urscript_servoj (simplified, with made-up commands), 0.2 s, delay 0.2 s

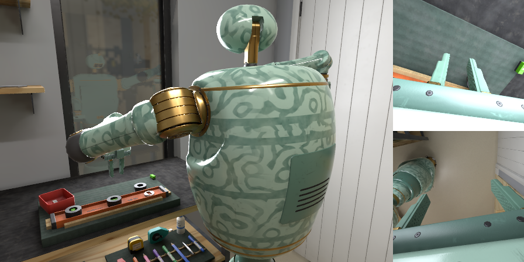R joints 108 14 69 112 26 127 5, 176 -575 350, 0 0 -100, 0 -100 0, 110. L joints 68 34 -66 80 99 -110 83, 557 232 107, 10 1 -100, 13 -99 1, 32. Torso joints 394. Base. Camera -458 535 500, 80 -56 -21, -57 -82 0
right: servoj([1.8769, 0.2403, 1.1995, 1.9570, 0.4602, 2.2098, 0.0865])
right: rq_move(0)
left: servoj([1.1895, 0.5979, -1.1435, 1.3929, 1.7247, -1.9188, 1.4490])
left: rq_move(180)
set_torso([0.394])
set_base([0.000, 0.000, 0.0000])

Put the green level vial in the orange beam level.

left: servoj([1.2524, 0.3429, -1.2042, 1.2095, 1.7562, -1.9619, 1.5498])
set_base([0.000, 0.000, 0.0001])
